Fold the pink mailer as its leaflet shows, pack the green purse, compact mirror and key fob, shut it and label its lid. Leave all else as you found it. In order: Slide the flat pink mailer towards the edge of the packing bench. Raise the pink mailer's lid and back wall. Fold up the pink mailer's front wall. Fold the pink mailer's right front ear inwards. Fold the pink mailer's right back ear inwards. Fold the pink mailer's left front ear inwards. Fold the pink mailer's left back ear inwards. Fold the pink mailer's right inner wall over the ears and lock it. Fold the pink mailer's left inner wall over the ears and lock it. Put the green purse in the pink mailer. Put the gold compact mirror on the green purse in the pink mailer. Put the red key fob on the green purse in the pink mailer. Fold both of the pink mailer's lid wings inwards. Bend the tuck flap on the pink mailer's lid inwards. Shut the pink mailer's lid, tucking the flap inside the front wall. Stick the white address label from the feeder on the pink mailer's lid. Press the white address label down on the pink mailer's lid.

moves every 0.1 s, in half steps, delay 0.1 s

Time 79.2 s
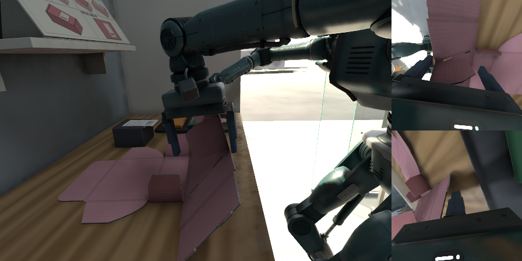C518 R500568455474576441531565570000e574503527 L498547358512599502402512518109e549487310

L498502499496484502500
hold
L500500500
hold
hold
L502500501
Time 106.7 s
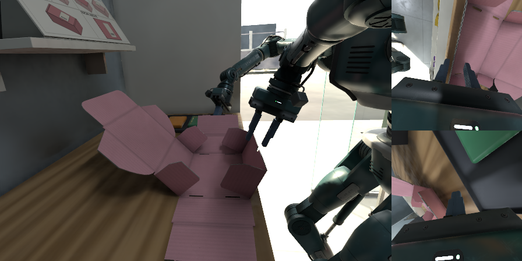C518 R510564465466577446540564565000e586494536 L530554388463593503408463511039e546483316

L433460431497500469540
L428470432495500468500
L424476437495500468535
L416490441497500469500
L410504447497500472530
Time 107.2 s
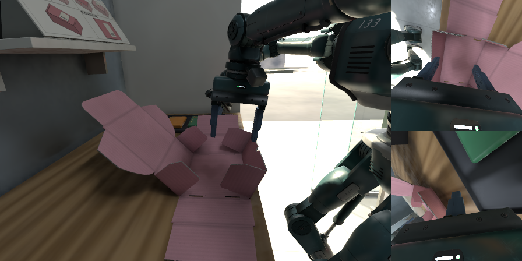C518 R510564465466577446540564565000e586495536 L512545370491600501401491511084e554482305

L408512450496500473500
L412510455495500475500
L444506472497500483500
hold
L498500499
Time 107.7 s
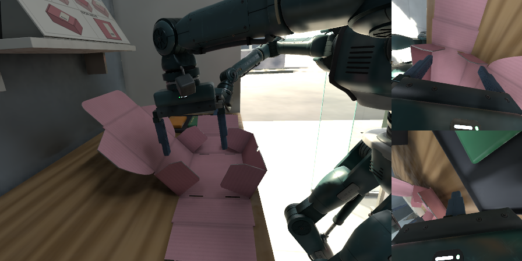C518 R510564465466577446540564565000e586494536 L493547360512599499401512511109e546485314

hold
L498502499
L497516498e499500502
L497528498e498502503
L498528499e496510502
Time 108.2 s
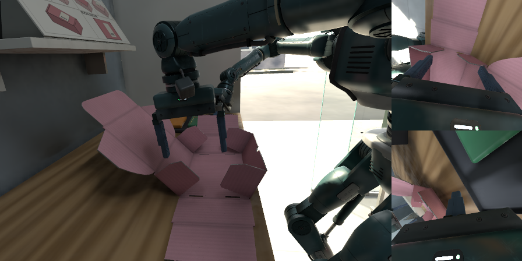C518 R510564465466577446540564565000e586494536 L493549359511599499401511511109e546486314

L500520500e498512499
L500518500e500504500
L500516500e501504498
L513512499
L523510498
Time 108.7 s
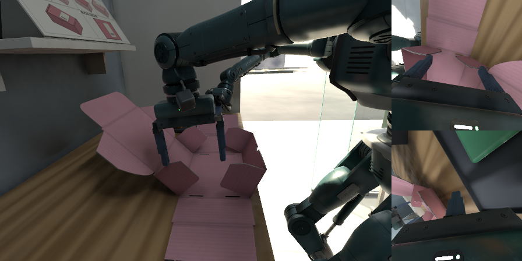C518 R510564465466577446540564565000e586495536 L492553359509600499401510510109e546487315

L530510498
L531510497
L531512497500500493500
L531514497498500492500
L530516498
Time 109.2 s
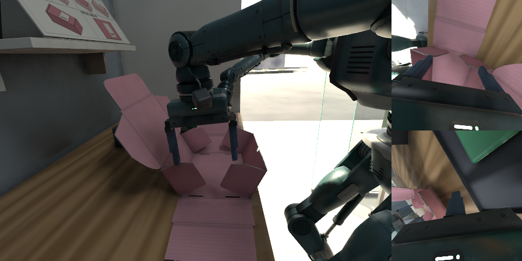C518 R510564465466577446540564565000e586495536 L499553359509600499401509510109e549487310

L528518497
L528520497501500496500
L526520498501500498496
L516520498501500503500
L504518501499500504482
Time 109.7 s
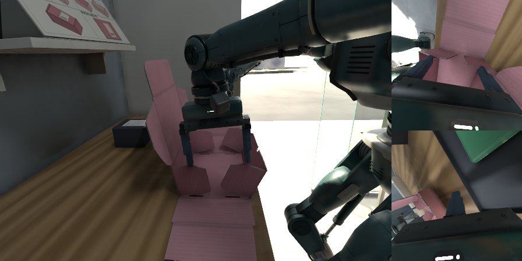C518 R510564465466577446540564565000e586495536 L505555359508600499401508510104e552487306

L495514504501500503500
R499502497 L491514506501500503483
R496502485 L488514507500500507500
R490504472 L489512505501500510492
R487506465 L491512503502500511500
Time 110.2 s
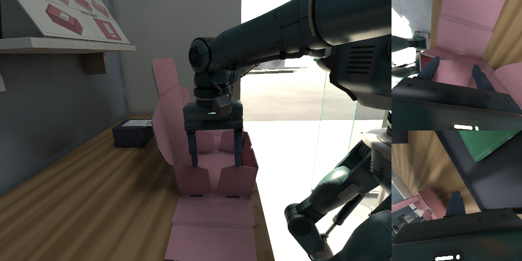C518 R510564463466577446540564565000e585494535 L503556361502600499401502510074e552488306

R490506464498498499500 L493510500503500509496
R492502466 L493510500502502508500
R491494467 L496510499501500510496
R492484468 L496510499502500511500
R495480475 L496508499501500510500
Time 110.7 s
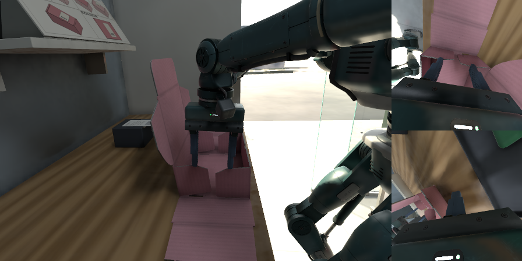C518 R507564454467577445540564565000e579494531 L501556361492600500401492510063e553488304

R498486484e493484493
L496510499501500503500
hold
hold
hold
hold
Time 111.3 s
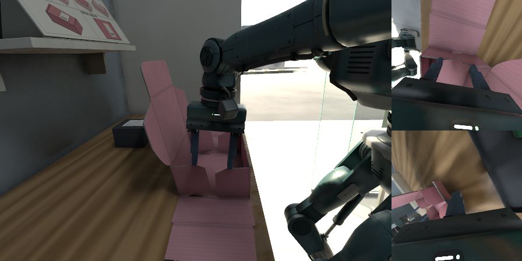C518 R507562452467577445540564565000e577491529 L501556361490599501401490511063e554488303

R497502501
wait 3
R497480486 L497512498
R496458471500500500510
R496448459497500501508
R500454454496498502517
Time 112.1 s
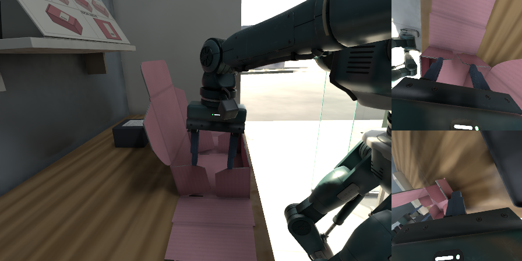C518 R507555447466576444540565565006e575488527 L501556361490599501401490510063e554488303

R499460451493496503500
R498464446493494503524e482484481
R496474442493492503500e476486474
R495482439495492504518
R494494438496492502500
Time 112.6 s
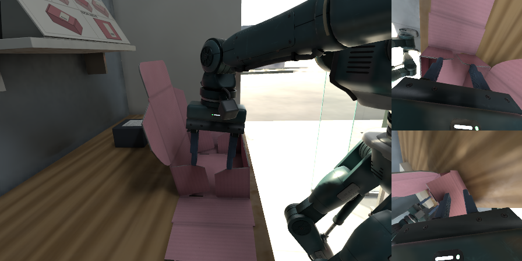C518 R507547434467572439535569563035e571484523 L501556361489599501401489510063e554488303

R494502438496494502517
R494512438494496501500
R496516442
R498514463497500501500
hold
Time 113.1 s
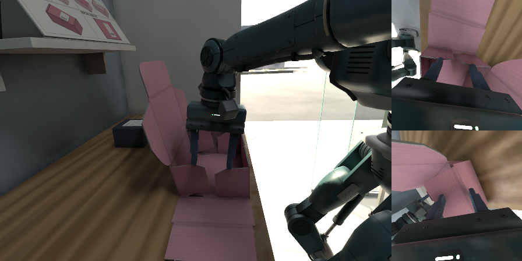C518 R506548418469570436532572562056e563484513 L501556361489599501401489511063e554488303

hold
hold
R498502499 L501514498499500497497
L501516498498500492500
L501516498499500490496e489500512
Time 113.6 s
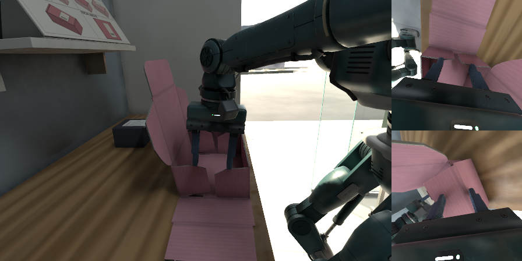C518 R506549418468569435532572562056e562484512 L501556361490600501401490511060e554488303

R498504496502498501500 L503518499499500487493e489500512
R493518486512484503500 L504518498499500487500e491502511
R488532475523472506500 L504518498498500489500
R488532475533472505500
R492524483538478504500 L499518497501500496500
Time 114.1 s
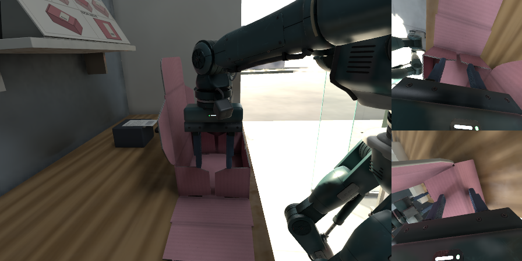C518 R505552414474575439520566573057e559487508 L502557361499600499401499510052e552487306

R495516489543484505500
R496514492545488504500
R494514494547492505500e485450418
R495516497546496507494
R496520499545500511500
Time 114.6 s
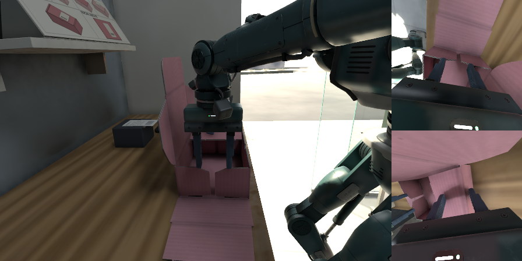C518 R504556412476592470508533594055e553478490 L502557361499600500401499510052e552488306

R493526503543504515489
R490536508539508521500
R488544507531510526494
R493544507518506517500e493514459
R497540505506502506496e489530495
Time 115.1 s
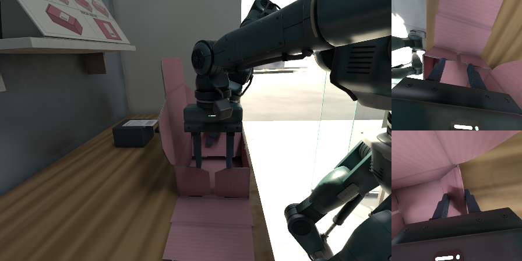C518 R503563414459591504511501599037e553470468 L502557361499600500401499510052e552488306

R498534506e489530509
R499530504500500500489e491528511
R497518508e495516511
R498514506499500497490
R499514509502500497490
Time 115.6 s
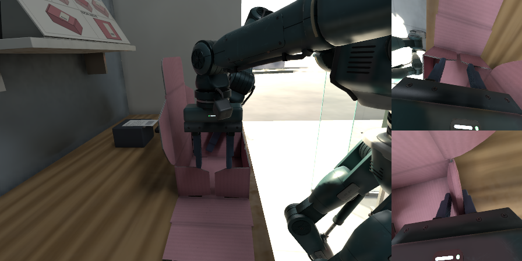C518 R503568415457590504511501599026e551476469 L502557361499600500401499510052e552488306

R499514512504500498490
R499514512504500498490
R498514513505500496490
R499514512507500497491
R499512509507500497492
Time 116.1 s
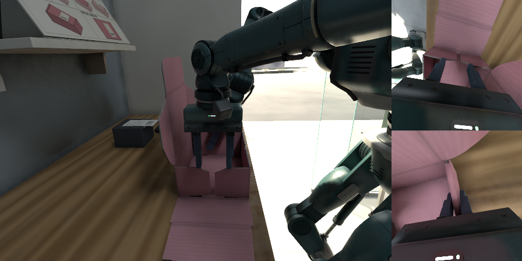C518 R503568416458591502511503599014e551476472 L502557361499600500401499510052e552488306

R498512506506500499493
R499510502501500498495
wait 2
R497518501 L498516499499500497508
R497526501e492526504 L499514497
R494534501e490534508
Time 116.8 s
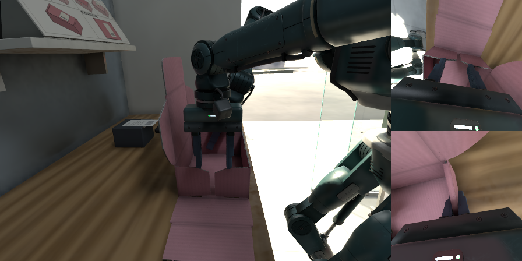C518 R503568417458591505511500599009e551476471 L502557361499600500401499510054e552488306

R494542501e489540502
R494548501
R494550501499500497510 L498518499
R494548501499500497504
hold
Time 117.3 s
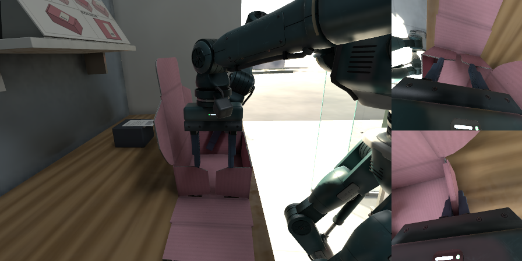C518 R503569417457590505512500599010e550479472 L502556361499600500401499510059e552487306

hold
hold
hold
R493510503502500501500 L498500492
R497500501500500500500 L497482486
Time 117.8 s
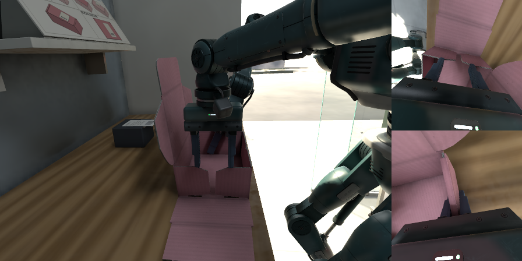C518 R503572417459591504511501599013e549481472 L502556361499600500401499510059e552488306

R498496499 L496466485
R500498500501500503487 L496458481502504501460
L491470448509518508460
R499500502 L484490420515534517460
R500500514 L484506438519542522460
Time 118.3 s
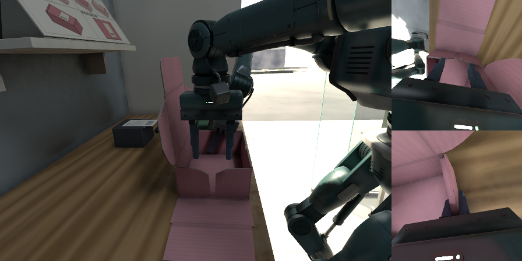C518 R503571417460591504511500599009e550480473 L501549355498600502401497516049e556486301

R500502529 L485514476518542524460
R498502542500498500500 L487518498516540523500
R496502548500496500500 L486520500517538521500
R495502554 L487520498517540521500e528514480
R491502559500498500500e509512562 L487518498519540522500
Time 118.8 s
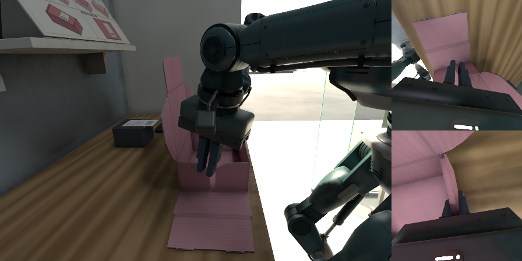C518 R503571424460591504509500600009e551479479 L497552346482596522416473548004e568493290

R488502562500496500500e511516565 L487516501519540522500
R486502560e514510555 L488520499519540522500
R485502555500498500500e514514551 L487528494519540522500
R484502549e513524549 L485540487519538522500
R484502542499498502500 L481546485518540524500
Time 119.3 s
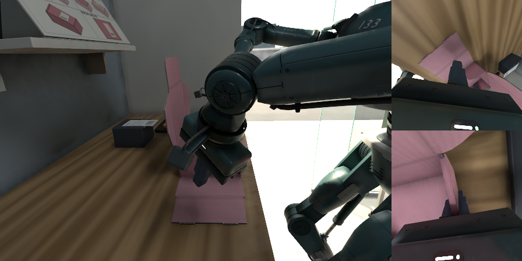C518 R500571440460591502506500600009e554481494 L494558345475586545446449567000e574498287

R485502536 L481546485516538523500
R491502520494500501500 L488530489510524514500
R496502507489500502500 L495512497
R501504503484500502500
R501504503484500502500
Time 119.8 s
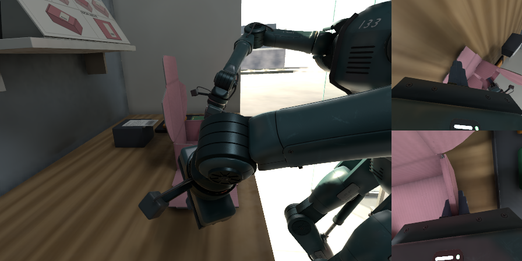C518 R497571447459591498506504600009e556484502 L491566342477577560471436571000e572503288

R501504503484500502500
R499504502486500503500
R500504500492500502500
R500504500
R500504500499500502500
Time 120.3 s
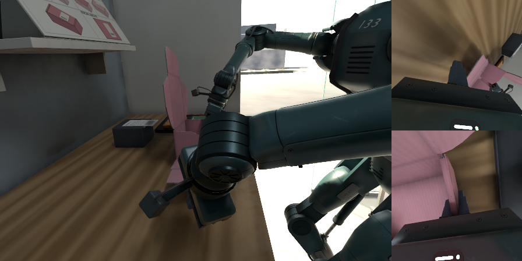C518 R497571448459590487506516598009e559486508 L491566342477577559471436571000e572503288

hold
hold
L498506521
L497510541
L497514551
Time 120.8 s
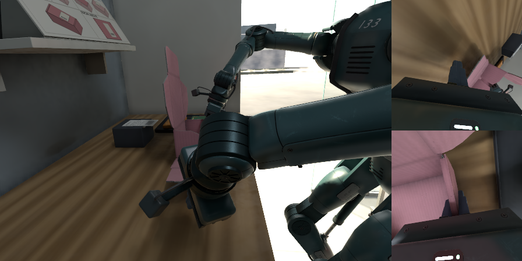C518 R497571448459590487506517598009e559486509 L490567343476577559471436571000e572503288

L496510548
L499486540500502500500
L500458532
R499504497506500502500 L503444531
R499506497512500501500 L503446536500500500510
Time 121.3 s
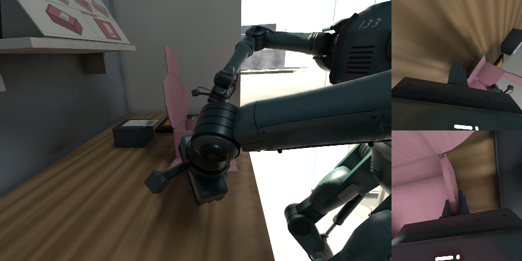C518 R497571448459590487506517598009e559486509 L490565355477577560472436572000e568502290

R499506497516500501500 L505450539502500501508
R499506497517500500500e491500484 L507452543504502501515e495480504
R499506497517498500500e485492468 L509456547506504502500
R499506497516500501500 L509462552508506503519
R498506499512500501500 L510474557508508503500
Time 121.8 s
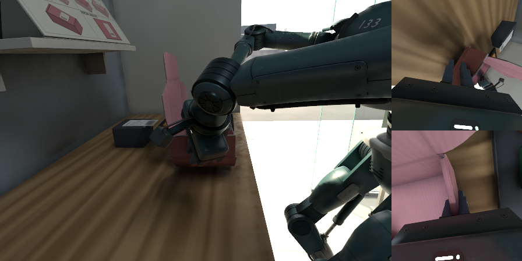C518 R497571447459591497506505600009e557485503 L491551366477575562473434570016e566498291

L508482560508508503518
L508492563506508502500
L508500563504506501517
L509512562504504501500
L506520559502504501506e469502528
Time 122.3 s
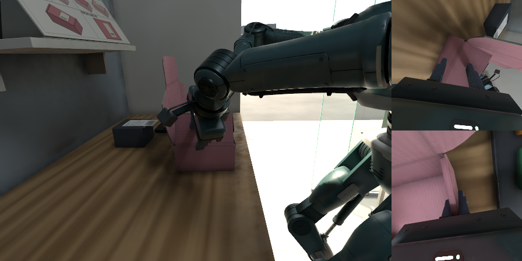C518 R497571447460591502506501600009e556484501 L493547382480571567479430568051e561498296

L503530550491516506500e464498536
L497534541481528511500e459496543
L497532529471528512500e458488549
L497524519463522512500e464470546
L499518512458518513500
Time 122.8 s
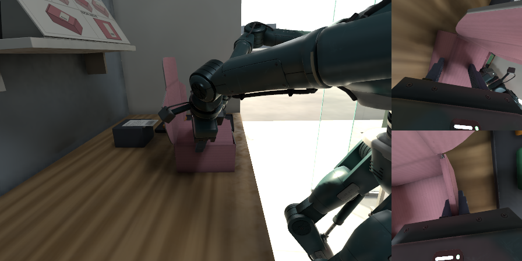C518 R497571447460591502506500600009e556484500 L493554394485577562494437577058e551497305

R499506497 L499516509456514511497
L499518504455508513500
L498518503457504517495
L497524501458500520500
L494530498461496522489
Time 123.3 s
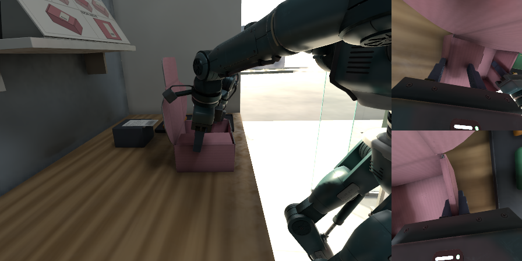C518 R497571448459591503506500600009e556484500 L493557395480593530509471595051e544486318

L490540493467492528500
L489546495474492531493
L492546494487494520500
L496540495497498508496
L497538493
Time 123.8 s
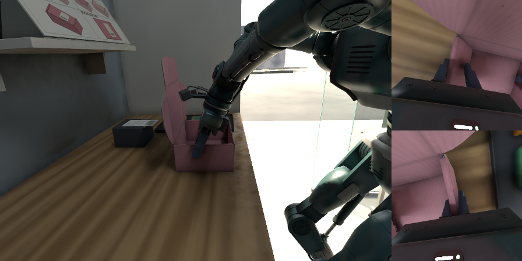C518 R497571448459591503507500600009e556484500 L492564394459591502506501600037e539482330

L499536494501500498488
L498526492
L499518494501500498483
L498518492
L499518490497500498490
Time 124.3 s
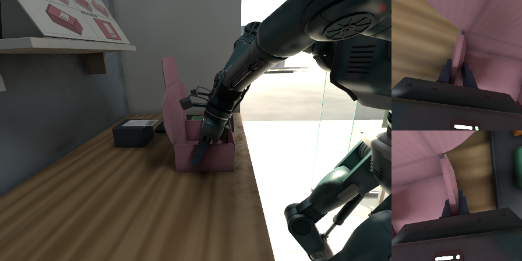C518 R497571448459591503507500600009e556484500 L491569393458591504506499600024e539485328

L499518487496500499490
L499518487496500499490
L498516489497500498491
L499516494497500498494
L499514494497498498494e497498508
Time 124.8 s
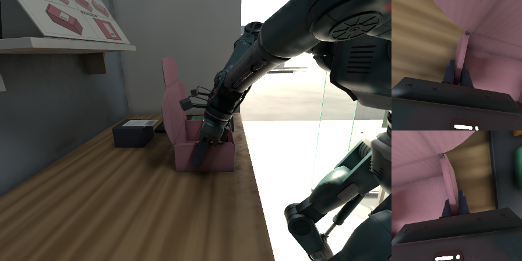C518 R497571448459591503507500600009e556484500 L491569391458590504507499600012e540485327

L499512497498500499495
hold
hold
L499520497
L499528497
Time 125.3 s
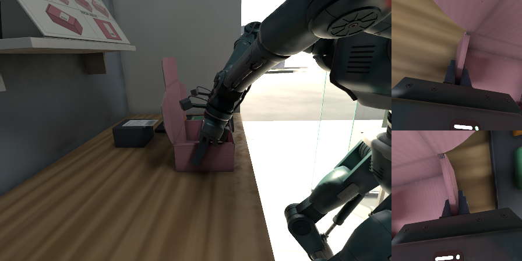C518 R497571448459591503507500600009e556484500 L491569391458590503507500600009e540484327

L499538497
R499506494499498502510 L499544497
R499512497500498500504 L499550497
R500518500500500500500 L499552497499498497510
L501550496501498496504
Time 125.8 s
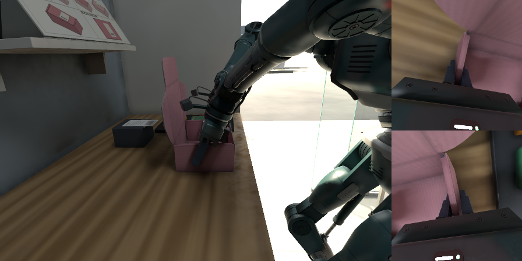C518 R497571448459591502506500600014e555484500 L491569391457590503507500600010e540485328

R498516503
L494522494
hold
hold
hold
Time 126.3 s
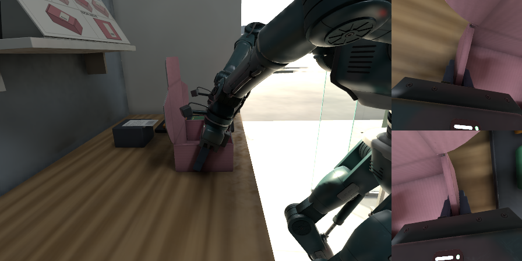C518 R497572448460592502506500600013e556484501 L492573391460591503507499600013e539487328

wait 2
L497508498499498502512
L501492498500500500521
L507464500500500500500
L514436497
L523410494
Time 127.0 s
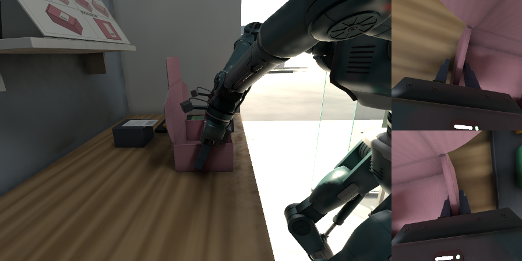C518 R497572448460592502506500600013e556484501 L494568391461592503507499600034e540485327

L529400481e533440465
R497516501502500501500 L523412448
L513436412498498499466
L503462389498488499500
L497480380498476499500
